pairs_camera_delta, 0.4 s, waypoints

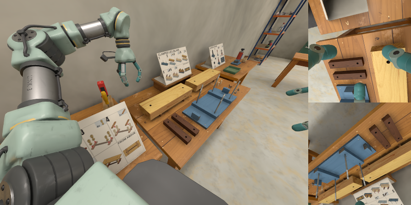R 454 39 300, -19 47 86, -83 -55 12, 142, tips 0 -82 147, 71 41 146, -71 41 147. L -126 -109 520, 6 88 47, -83 -22 51, 69, tips 0 43 147, 37 -21 146, -37 -21 146. Base. Head 32 40. Camera 576, 0 -76 -65

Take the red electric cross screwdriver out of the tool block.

R: position x=+0 y=+0 z=+0 thumb thumb_x=+0 thumb_y=+0 thumb_z=+0 index index_x=+0 index_y=+0 index_z=+0 middle middle_x=+0 middle_y=+0 middle_z=+0 | L: position x=-122 y=-28 z=+83 rotation rx=+3.0 ry=-25.6 rz=-14.1 grip=+1 thumb thumb_x=+0 thumb_y=-1 thumb_z=+0 index index_x=+0 index_y=+0 index_z=+0 middle middle_x=+0 middle_y=+0 middle_z=+0 | base forward=+0 left=+0 turn_left=+0.0
